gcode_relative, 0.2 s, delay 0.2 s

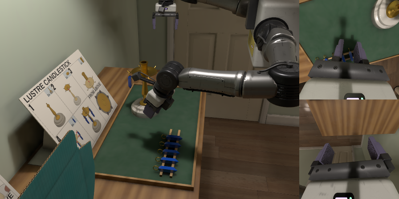R 494 -3 287, 2 3 -100, 99 15 3, 94. L 461 521 138, 40 -19 -90, -42 -91 0, 30. Base. Camera 286 1350 676, 18 -84 -50, -98 -20 -3

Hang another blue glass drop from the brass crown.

T2 G91 G1 X-17.5 Y0.3 Z-9.8 A2.4 B5.8 C6.1 S30.0
